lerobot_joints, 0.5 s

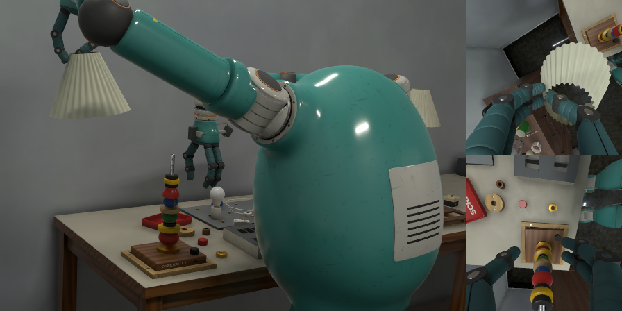R joints 96 24 -70 102 88 -93 -80, 357 65 206, 0 1 -100, -100 6 0, 60, tips 0 -45 146, 12 32 147, -12 33 147. L joints 133 96 -86 97 -74 115 -100, 391 423 502, 13 17 -98, -61 -76 -22, 0, tips 0 8 145, 12 -6 147, -12 -6 147. Torso joints 473. Base. Camera -885 1181 601, 70 -69 -19, -69 -72 7
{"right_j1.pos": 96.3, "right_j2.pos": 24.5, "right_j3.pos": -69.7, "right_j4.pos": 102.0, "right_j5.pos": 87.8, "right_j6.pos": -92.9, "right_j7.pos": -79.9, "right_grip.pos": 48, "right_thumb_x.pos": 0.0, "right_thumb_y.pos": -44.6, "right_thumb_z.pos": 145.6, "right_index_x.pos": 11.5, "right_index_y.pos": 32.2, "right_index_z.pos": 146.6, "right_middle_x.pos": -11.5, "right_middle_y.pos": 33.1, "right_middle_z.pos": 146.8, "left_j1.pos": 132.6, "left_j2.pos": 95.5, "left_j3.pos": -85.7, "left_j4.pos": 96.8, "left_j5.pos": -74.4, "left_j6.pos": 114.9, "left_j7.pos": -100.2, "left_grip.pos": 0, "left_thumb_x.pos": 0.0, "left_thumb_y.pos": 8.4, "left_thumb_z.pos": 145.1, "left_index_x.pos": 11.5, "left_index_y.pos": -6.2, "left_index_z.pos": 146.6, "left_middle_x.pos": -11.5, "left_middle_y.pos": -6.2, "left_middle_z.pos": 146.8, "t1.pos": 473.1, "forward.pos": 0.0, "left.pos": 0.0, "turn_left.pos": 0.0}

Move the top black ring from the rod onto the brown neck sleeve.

{"right_j1.pos": 102.8, "right_j2.pos": 18.7, "right_j3.pos": -66.2, "right_j4.pos": 91.2, "right_j5.pos": 91.9, "right_j6.pos": -96.4, "right_j7.pos": -85.8, "right_grip.pos": 31, "right_thumb_x.pos": 0.0, "right_thumb_y.pos": -33.8, "right_thumb_z.pos": 144.6, "right_index_x.pos": 11.5, "right_index_y.pos": 25.7, "right_index_z.pos": 146.7, "right_middle_x.pos": -11.5, "right_middle_y.pos": 23.6, "right_middle_z.pos": 145.8, "left_j1.pos": 132.6, "left_j2.pos": 95.5, "left_j3.pos": -85.7, "left_j4.pos": 96.8, "left_j5.pos": -74.3, "left_j6.pos": 114.9, "left_j7.pos": -100.2, "left_grip.pos": 0, "left_thumb_x.pos": 0.0, "left_thumb_y.pos": 0.9, "left_thumb_z.pos": 141.6, "left_index_x.pos": 11.5, "left_index_y.pos": -0.4, "left_index_z.pos": 144.0, "left_middle_x.pos": -11.5, "left_middle_y.pos": -0.6, "left_middle_z.pos": 144.3, "t1.pos": 473.0, "forward.pos": -0.1, "left.pos": 0.0, "turn_left.pos": 0.0}
